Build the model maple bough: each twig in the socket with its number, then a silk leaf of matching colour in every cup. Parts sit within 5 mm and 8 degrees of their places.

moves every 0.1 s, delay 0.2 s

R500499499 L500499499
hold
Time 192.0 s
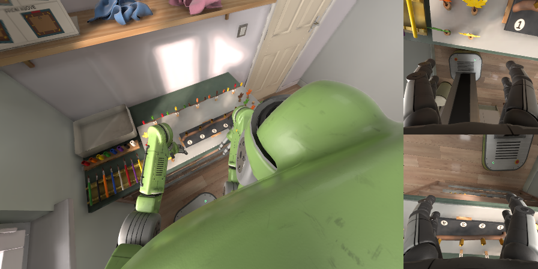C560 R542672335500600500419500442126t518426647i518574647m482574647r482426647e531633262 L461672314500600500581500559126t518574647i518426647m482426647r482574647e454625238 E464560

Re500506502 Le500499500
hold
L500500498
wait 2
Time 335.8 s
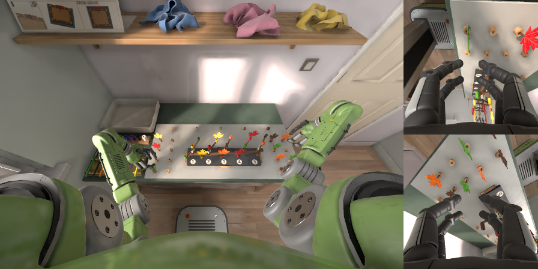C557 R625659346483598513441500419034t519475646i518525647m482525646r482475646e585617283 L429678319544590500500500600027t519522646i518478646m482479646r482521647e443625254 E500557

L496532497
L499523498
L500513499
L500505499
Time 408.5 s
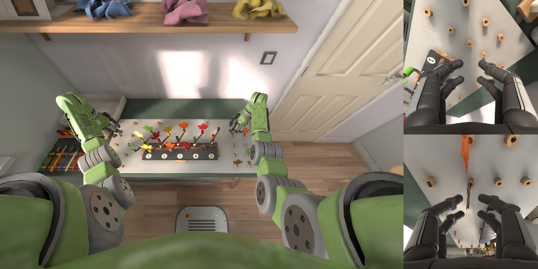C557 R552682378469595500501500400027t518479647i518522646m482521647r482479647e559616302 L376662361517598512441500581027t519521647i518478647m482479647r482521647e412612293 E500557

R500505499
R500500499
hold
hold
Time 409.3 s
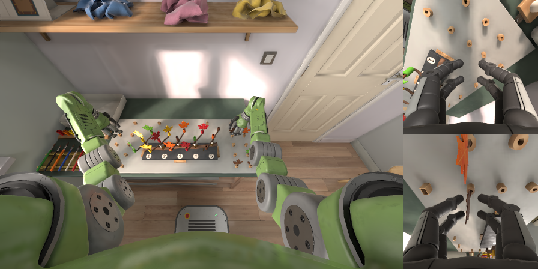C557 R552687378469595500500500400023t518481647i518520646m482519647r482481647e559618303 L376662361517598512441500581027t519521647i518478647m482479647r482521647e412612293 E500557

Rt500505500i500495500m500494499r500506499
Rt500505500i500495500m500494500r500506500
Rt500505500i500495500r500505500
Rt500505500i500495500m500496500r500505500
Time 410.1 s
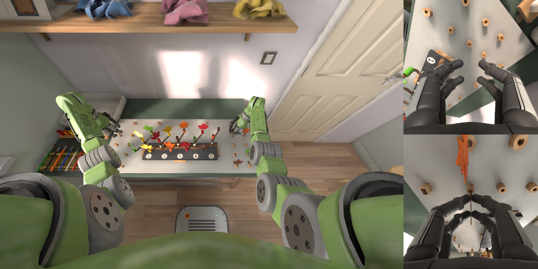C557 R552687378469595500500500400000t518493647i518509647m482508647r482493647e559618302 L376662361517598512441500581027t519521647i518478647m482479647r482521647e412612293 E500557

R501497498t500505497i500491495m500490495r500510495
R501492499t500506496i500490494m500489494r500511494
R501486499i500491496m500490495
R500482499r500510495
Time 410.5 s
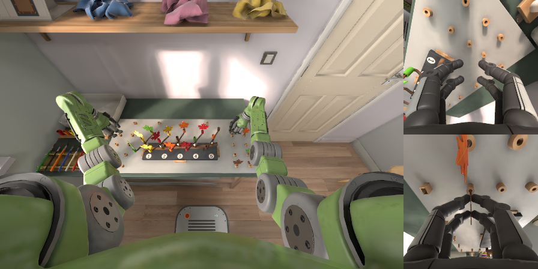C557 R552687378469595499500500400000t518494647i518507646m482507647r482494647e559618302 L376662361517598512441500581027t519521647i518478647m482479647r482521647e412612293 E500557

R499478498i500492497
R497471497500500501500
R493464495
R486459490500500502500
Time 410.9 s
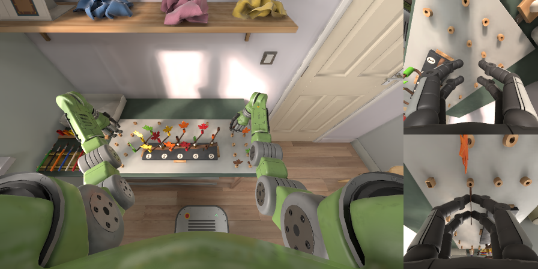C557 R552679378469595500500500400000t518494646i518507646m482507646r482494646e559617302 L376662361517598512441500581027t519521647i518478647m482479647r482521647e412612293 E500557

R480455487500500503500
R477455485500500504500
R474457484500500504500
R472459483500499504500
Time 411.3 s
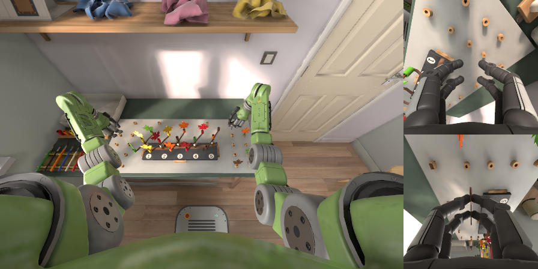C557 R545662374467594501500501400000t518494646i518507646m482507646r482494646e557615298 L376662361517598512441500581027t519521647i518478647m482479647r482521647e412612293 E500557

R471460483500499503500
R471463483500499503500
R473468484499500503500
R477475485
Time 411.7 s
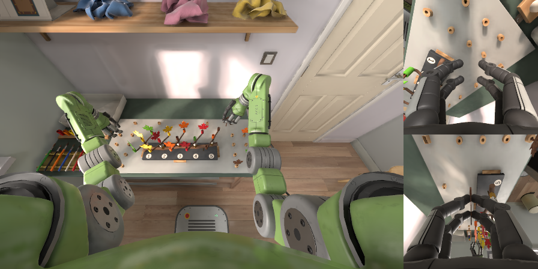C557 R534645368463593502500502400000t518494646i518507646m482507646r482494646e553613294 L376662361517598512441500581027t519521647i518478647m482479647r482521647e412612293 E500557

R483484488
R491497493500500501500
R497505497
hold
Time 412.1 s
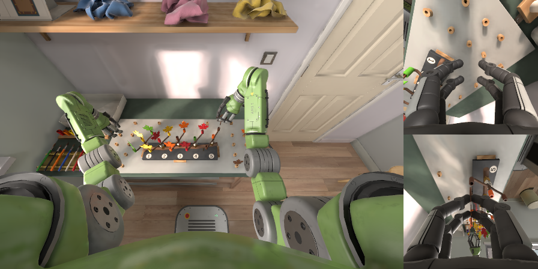C557 R525636363461592502500502400000t518494646i518507646m482507646r482494646e550609291 L376662361517598512441500581027t519521647i518478647m482479647r482521647e412612293 E500557

hold
hold
hold
R501504498499500501500
R501509499498500502500
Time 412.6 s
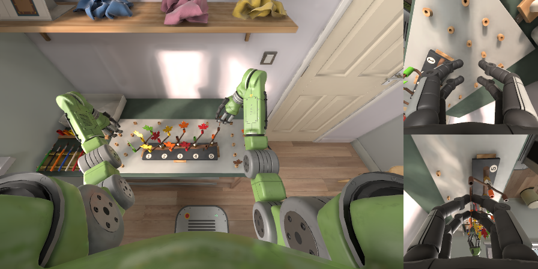C557 R524638363460592502499502400000t518494646i518507646m482507646r482494646e549611291 L376662361517598512441500581027t519521647i518478647m482479647r482521647e412612293 E500557

R501511500498500501500
R501509500499500499500
R500508499500500498500
R499507498501500497500
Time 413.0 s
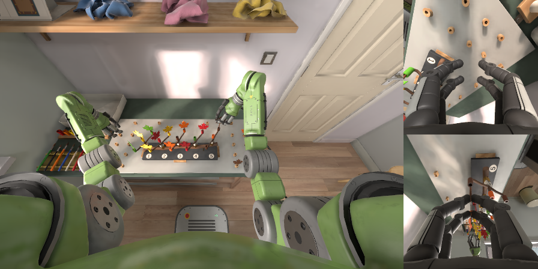C557 R524641363459591500499499400000t518494646i518507646m482507646r482494646e550612291 L376662361517598512441500581027t519521647i518478647m482479647r482521647e412612293 E500557

R498507498501500496500
R498507498500500496500
R499507499
R500505499500500498500
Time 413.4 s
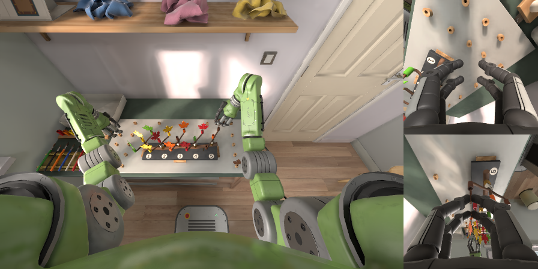C557 R523644363463593500500500400000t518494646i518507646m482507646r482494646e548614291 L376662361517598512441500581027t519521647i518478647m482479647r482521647e412612293 E500557

R501503499
hold
hold
R501499499
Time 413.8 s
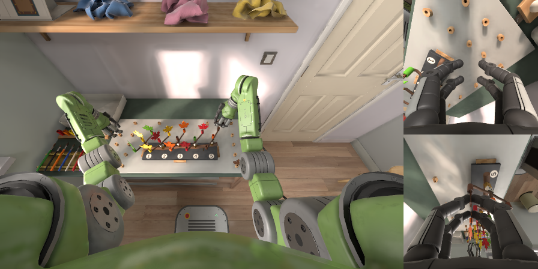C557 R523647363466594500500500400000t518494646i518507646m482507646r482494646e547614291 L376662361517598512441500581027t519521647i518478647m482479647r482521647e412612293 E500557

Rt500504498i500493497m500493497r500507497
Rt500501499i500498499m500497499r500502499
Rt500499500i500501500m500501500r500499500
Rt500499500i500502500m500501500r500499500
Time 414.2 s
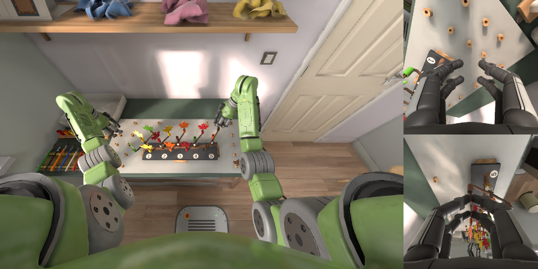C557 R523647363466594500500500400000t518494646i518507646m482507646r482494646e547614291 L376662361517598512441500581027t519521647i518478647m482479647r482521647e412612293 E500557

Rt500498500i500502500m500502500r500499500
Rt500498500i500502500m500502500r500498500
Rt500494500i500505500m500506500r500494500
Rt500489500i500511500m500511500r500488500
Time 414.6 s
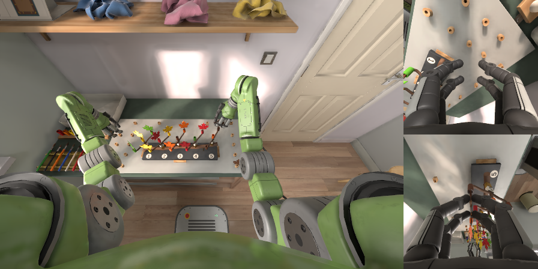C557 R523647363466594500500500400001t518492646i518509646m482508647r482492647e547614291 L376662361517598512441500581027t519521647i518478647m482479647r482521647e412612293 E500557

Rt500489500i500511500m500511500r500488500
hold
hold
Rm500502500
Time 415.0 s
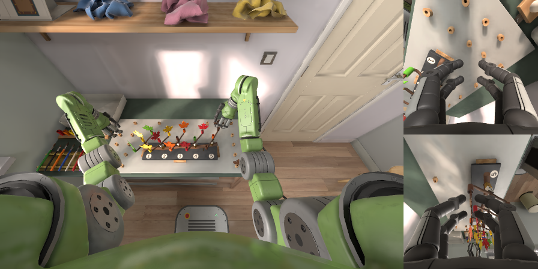C557 R523647363466594500500500400019t518482646i518517646m482517647r482483647e547614291 L376662361517598512441500581027t519521647i518478647m482479647r482521647e412612293 E500557

R501498499
R501492498
R501485498
R503476498
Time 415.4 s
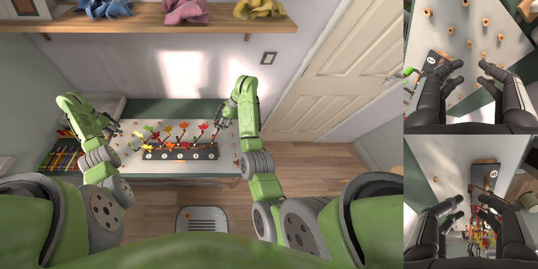C557 R523646363466594500500500400026t518479646i518521646m482521647r482479647e547614291 L376662361517598512441500581027t519521647i518478647m482479647r482521647e412612293 E500557

R506470498
R515473496
R525482492
R538494487
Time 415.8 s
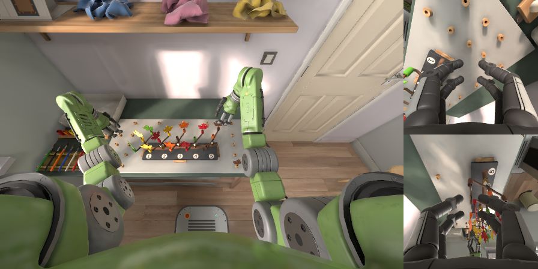C557 R524636363466594500499500400026t518479646i518521646m482521647r482479647e548609291 L376662361517598512441500581027t519521647i518478647m482479647r482521647e412612293 E500557

R546506483500500499500
R547517479
R544523476
R541526474
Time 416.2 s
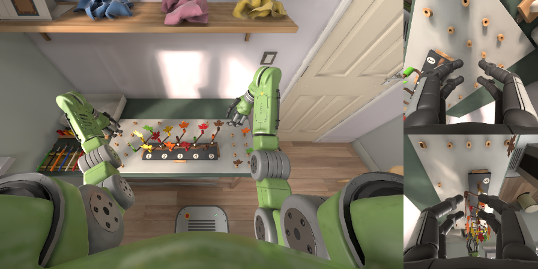C557 R540635358467594500499500400026t518479646i518521646m482521647r482479647e553604287 L376662361517598512441500581027t519521647i518478647m482479647r482521647e412612293 E500557

R537528473
R534531471500499498500
R531533469
R528535467
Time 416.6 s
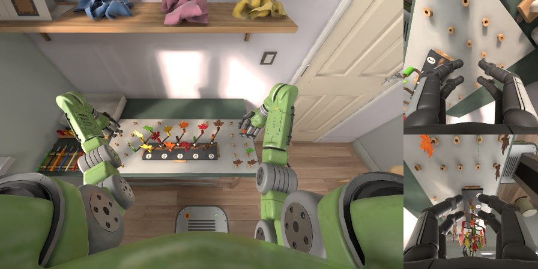C557 R556647347467594501499500400026t518479646i518521646m482521647r482479647e557609277 L376662361517598512441500581027t519521647i518478647m482479647r482521647e412612293 E500557

R525536466
R523538466499500499500
R520538467
R516540470500500499500
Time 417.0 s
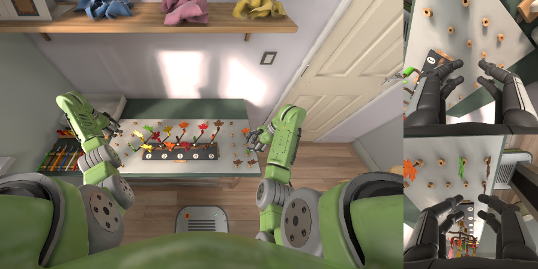C557 R567661334468595501500501400026t518479646i518521646m482521647r482479647e558617266 L376662361517598512441500581027t519521647i518478647m482479647r482521647e412612293 E500557

R512540475
R507537484
R504532492
R502524498
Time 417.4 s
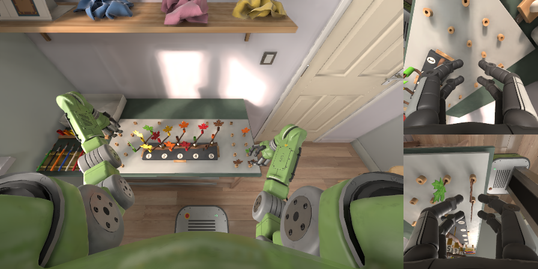C557 R573678323469595500500500400026t518479646i518521646m482521647r482479647e556625256 L376662361517598512441500581027t519521647i518478647m482479647r482521647e412612293 E500557

R501516499
R500508500
R500503499
hold
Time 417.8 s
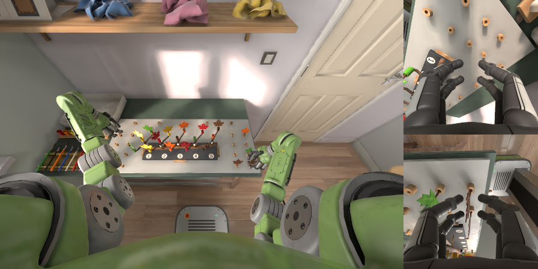C557 R573687322469595500500500400026t518479646i518521646m482521647r482479647e555629255 L376662361517598512441500581027t519521647i518478647m482479647r482521647e412612293 E500557

hold
Rt500504500i500496500m500495500r500505500
hold
Ri500496500m500495500r500505500
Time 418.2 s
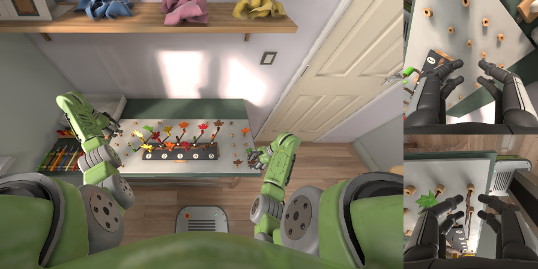C557 R574687322469595500500500400026t518479646i518521646m482521647r482479647e555629255 L376662361517598512441500581027t519521647i518478647m482479647r482521647e412612293 E500557

Rt500504500i500496500m500495500r500505500
Ri500496500m500495500r500505500
Rt500504500i500496500m500495500r500505500
Rt500504500i500496500m500495500r500505500
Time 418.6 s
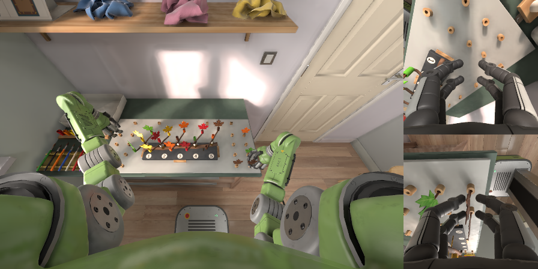C557 R573687322469595500500500400016t518484646i518517646m482515647r482485647e555629255 L376662361517598512441500581027t519521647i518478647m482479647r482521647e412612293 E500557

Ri500496500m500495500r500505500
Rt500504500i500496500m500495500r500505500
Rt500504500i500496500m500495500r500505500
Ri500496501m500495500r500505500
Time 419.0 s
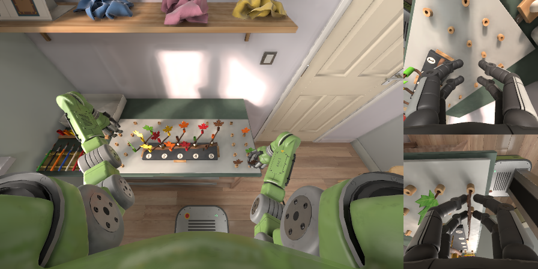C557 R573687322469595500500500400007t518489646i518512646m482510647r482490647e555629255 L376662361517598512441500581027t519521647i518478647m482479647r482521647e412612293 E500557

Rt500504501i500495501m500499500r500501500
Rt500504500i500495500
Rt500501499i500497498m500495498r500505498
R501497499t500503497i500492495m500489495r500511495
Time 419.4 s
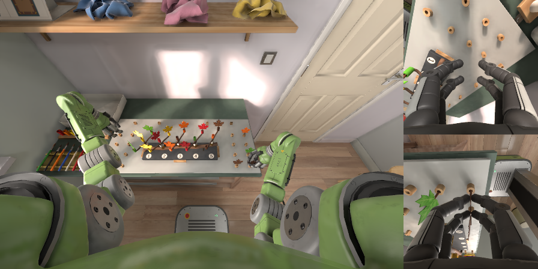C557 R574687322469595500500500400000t518493647i518508648m482508648r482492648e555629255 L376662361517598512441500581027t519521647i518478647m482479647r482521647e412612293 E500557

R501491499t500505496i500490494m500487494r500513494
R501485499i500491496r500512495
R500481499t500506498i500492497
R495479503
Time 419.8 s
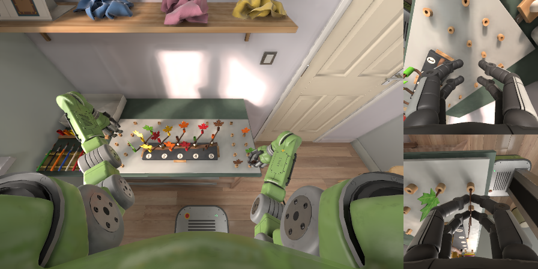C557 R573685322469595500500500400000t518493646i518506646m482506647r482494647e555629255 L376662361517598512441500581027t519521647i518478647m482479647r482521647e412612293 E500557

R485478510500501501500t500505498
R474475516
R467472520500502501500
R461470520500503502500
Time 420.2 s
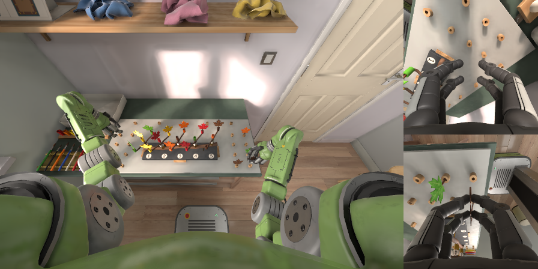C557 R569676325469595501499500400000t518493646i518507646m482506647r482494647e555626256 L376662361517598512441500581027t519521647i518478647m482479647r482521647e412612293 E500557

R459469518501504503500
R458469514501504503500
R457469511500504503500
R456469508500504503500
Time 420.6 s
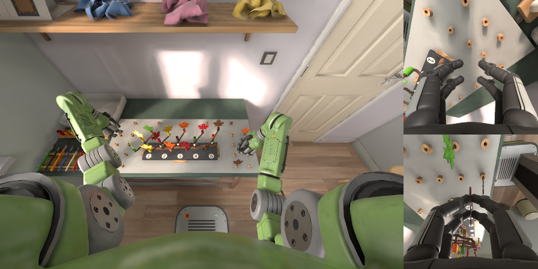C557 R553664333467594502495501400000t518493646i518506646m482506647r482494647e554624259 L376662361517598512441500581027t519521647i518478647m482479647r482521647e412612293 E500557

R455469506501504503500
R455470502501504503500
R455471499500504503500e492494506
R455472496500504503500e492491503 Le500499501
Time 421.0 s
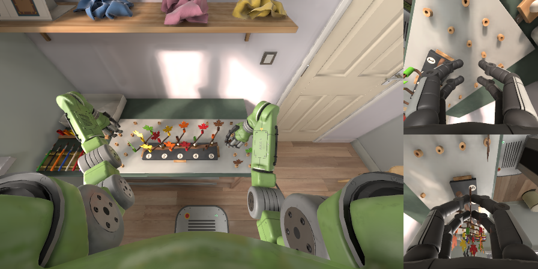C557 R534652337465593505489501401000t518493646i518506646m482506647r482494647e551622262 L376662361517598512441500581027t519521647i518478647m482479647r482521647e412612293 E500557

R456473493500503503500
R460477491500502503500
R467481491
R477490492500501502500e495496499 Le500500501
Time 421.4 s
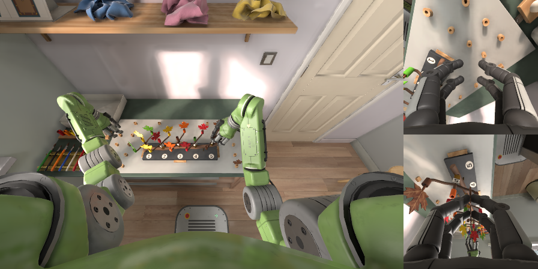C557 R515641335462592507484501401000t518493646i518506646m482506647r482494647e548619263 L376662361517598512441500581027t519521647i518478647m482479647r482521647e412612293 E500557

R488500495
R496505497
hold
hold
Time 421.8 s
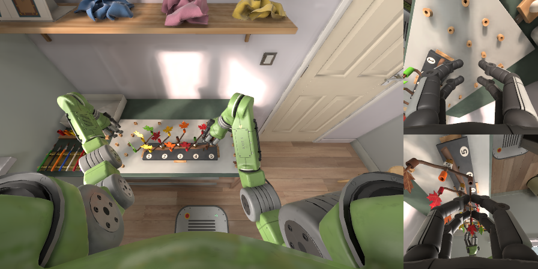C557 R506638333461592507483500402000t518493646i518506646m482506647r482494647e546619263 L376663361517598512441500581027t519521647i518478647m482479647r482521647e413613293 E500557

R502500499
hold
R501502499
R501506499499500501500
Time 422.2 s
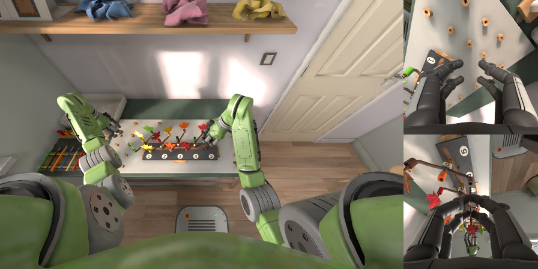C557 R506639333460592507483500402000t518493646i518506646m482506647r482494647e545619263 L376663361517598512441500581027t519521647i518478647m482479647r482521647e412613293 E500557

R501509500
R502509500500500502500
R502508499
R503508498500500503500
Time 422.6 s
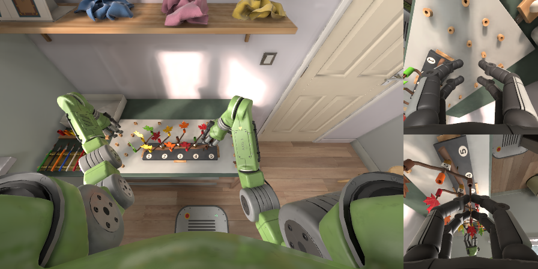C557 R506642333460591506483499401000t518493646i518506646m482506647r482494647e546621263 L376662361517598512441500581027t519521647i518478647m482479647r482521647e412613293 E500557

R503508498500500503500
R503508499501500504500
R503507499501500503500
R503506499500500503500
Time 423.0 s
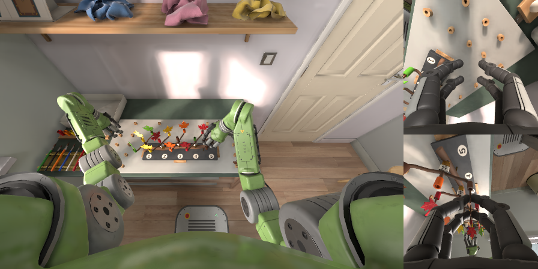C557 R507645333456590507483499401000t518493646i518506646m482506647r482494647e546624261 L376662361517598512441500581027t519521647i518478647m482479647r482521647e412613293 E500557

R502504499
hold
hold
R501500498
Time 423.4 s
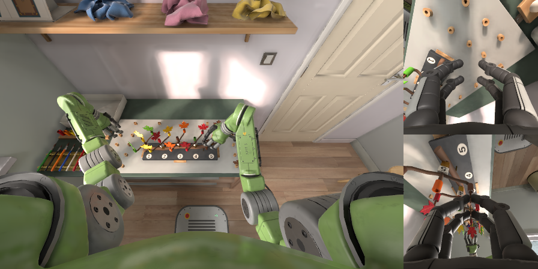C557 R507648333453588507483499401000t518493646i518506646m482506647r482494647e547626260 L376663361517598512441500581027t519521647i518478647m482479647r482521647e412613293 E500557

hold
Rt500503499i500496499m500494498r500506498
Rt500499500i500499500m500499500r500501500
Ri500501500m500501500r500499500
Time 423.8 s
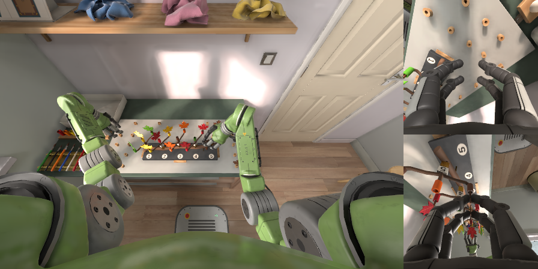C557 R507648333453588507483499401000t518493646i518506646m482506647r482494647e547626260 L376663361517598512441500581027t519521647i518478647m482479647r482521647e412613293 E500557

Rt500498500i500502500m500502500r500498500
Rt500498499i500503499m500502499r500498499
Rt500497500i500503500m500503500r500497500
Rt500491501i500509500m500509500r500490500
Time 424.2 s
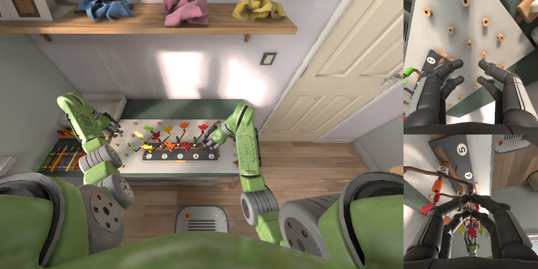C557 R507648333453588507483499401001t518491646i518508647m482508647r482492647e547626260 L376663361517598512441500581027t519521647i518478647m482479647r482521647e412613293 E500557

Rt500488501i500512500m500512500r500487500
Rt500491500
Rt500495500
hold
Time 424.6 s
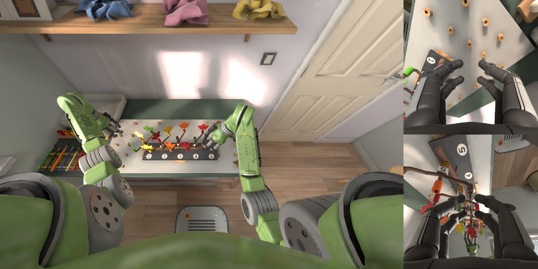C557 R507648333453588507483499401020t518481647i518517646m482517647r482482647e547626260 L376662361517598512441500581027t519521647i518478647m482479647r482521647e412613293 E500557

hold
R501495499
R501489499
R502478499
R503467500500499499500
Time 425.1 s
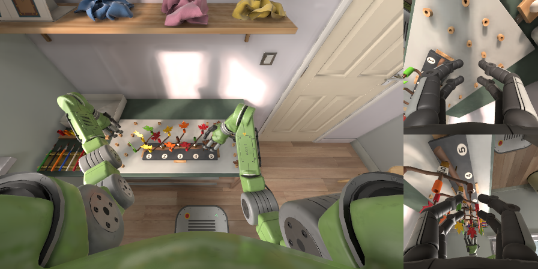C557 R507647333453588507483499401027t518479646i518521646m482521647r482478647e547626260 L376663361517598512441500581027t519521647i518478647m482479647r482521647e412613293 E500557

R507464502500498499500
R513469504500497499500
R523484507500496498500
R533501508500495497500
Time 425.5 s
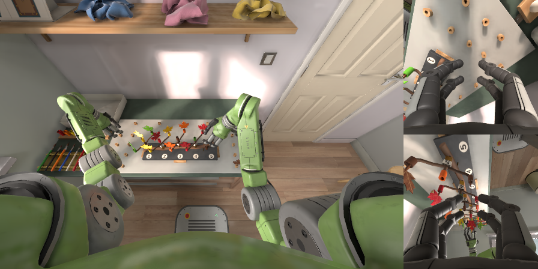C557 R508636334454589506484499401027t518479646i518521646m482521647r482478647e547619264 L376663361517598512441500581027t519521647i518478647m482479647r482521647e412613293 E500557

R540518507499494496500
R542530503499494496500
R540538499499493496500
R537542494499492495500
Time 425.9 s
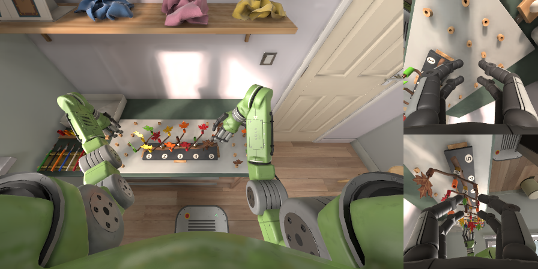C557 R520635337457590502491498400027t518479646i518521646m482521647r482478647e549612266 L376663361517598512441500581027t519521647i518478647m482479647r482521647e412613293 E500557

R533543490499491495500
R531544487499492495500
R529544484499492495500
R528544481499492496500
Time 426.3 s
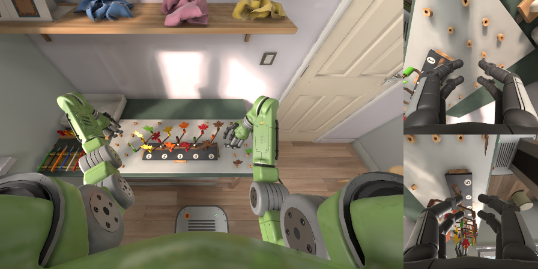C557 R535652335462592496502497400027t518479646i518521646m482521647r482478647e551614263 L376662361517598512441500581027t519521647i518478647m482479647r482521647e412613293 E500557

R526544480499493496500
R523543479499495497500
R518539482499496497500
R511534488
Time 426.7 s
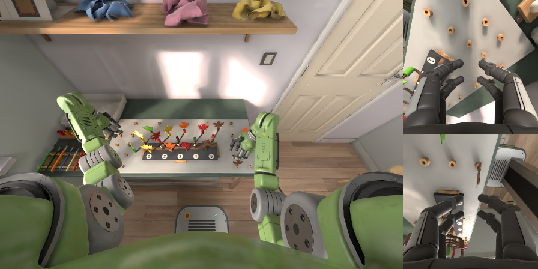C557 R547670328468594490513494401027t518479646i518521646m482521647r482478647e552620259 L376663361517598512441500581027t519521647i518478647m482479647r482521647e412613293 E500557

R505527494500499499500
R502520498
R501512499
R501505499
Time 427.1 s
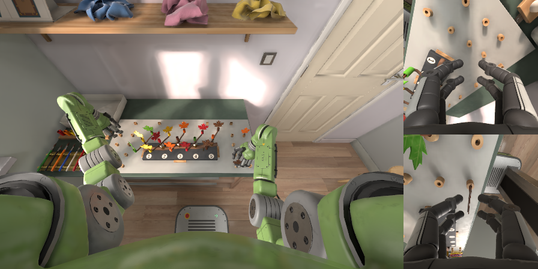C557 R552685323470595488517493402027t518479646i518521646m482521647r482478647e552625256 L376662361517598512441500581027t519521647i518478647m482479647r482521647e412613293 E500557

hold
hold
Rt500505500i500496500m500494500r500506500
hold
Rt500505500i500496500r500506500
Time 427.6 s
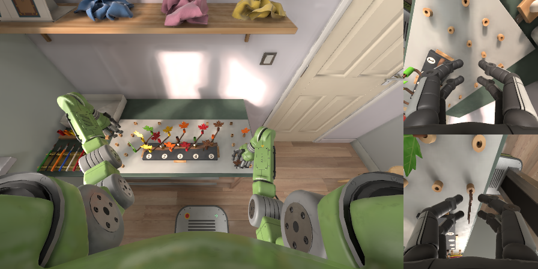C557 R552688323471595488517493402027t518479646i518521646m482521647r482478647e552626255 L376662361517598512441500581027t519521647i518478647m482479647r482521647e412613293 E500557

Rt500505500i500496500m500494499r500506499
Rt500505500i500496500m500494499r500506499
Rt500505500i500496500m500495500r500506500
Rt500505500i500496500m500496500
